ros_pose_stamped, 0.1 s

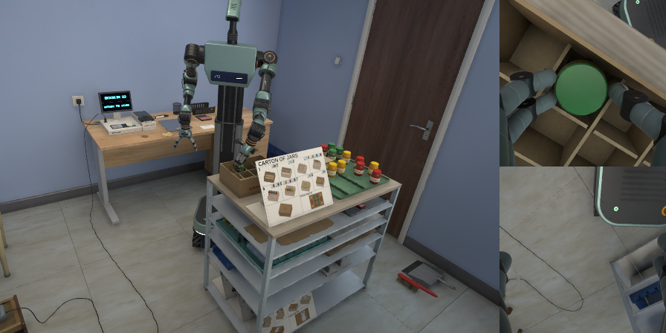R 98 -279 801, 0 1 -100, -9 100 1, 126, tips 0 -75 146, 12 74 147, -12 74 147. L 579 126 954, -13 -30 -94, -92 40 0, 47, tips 0 33 145, 12 -31 147, -12 -32 146. Base. Camera 2192 174 1751, -90 0 -45, -4 100 9
right_pose: {position: {x: 0.0982, y: -0.2785, z: 0.8014}, orientation: {x: -0.043, y: 0.999, z: 0.005, w: 0.001}}
right_gripper: {position: 0.1261}
right_thumb: {thumb_x: 0.0000, thumb_y: -0.0749, thumb_z: 0.1456}
right_index: {index_x: 0.0115, index_y: 0.0737, index_z: 0.1467}
right_middle: {middle_x: -0.0115, middle_y: 0.0737, middle_z: 0.1467}
left_pose: {position: {x: 0.5786, y: 0.1262, z: 0.9542}, orientation: {x: 0.542, y: -0.824, z: 0.092, w: 0.140}}
left_gripper: {position: 0.0469}
left_thumb: {thumb_x: 0.0000, thumb_y: 0.0325, thumb_z: 0.1453}
left_index: {index_x: 0.0115, index_y: -0.0314, index_z: 0.1466}
left_middle: {middle_x: -0.0115, middle_y: -0.0315, middle_z: 0.1463}
base: {forward: 0.0000, left: 0.0000, turn_left: 0.000}

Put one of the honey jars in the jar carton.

right_pose: {position: {x: 0.0981, y: -0.2785, z: 0.8015}, orientation: {x: -0.043, y: 0.999, z: 0.004, w: 0.001}}
right_index: {index_x: 0.0115, index_y: 0.0736, index_z: 0.1468}
right_middle: {middle_x: -0.0115, middle_y: 0.0736, middle_z: 0.1468}
left_pose: {position: {x: 0.5787, y: 0.1267, z: 0.9811}, orientation: {x: 0.545, y: -0.821, z: 0.092, w: 0.140}}
left_gripper: {position: 0.0565}
left_thumb: {thumb_x: 0.0000, thumb_y: 0.0375, thumb_z: 0.1453}
left_index: {index_x: 0.0115, index_y: -0.0364, index_z: 0.1466}
left_middle: {middle_x: -0.0115, middle_y: -0.0365, middle_z: 0.1463}
base: {forward: -0.0001, left: -0.0001, turn_left: 0.000}
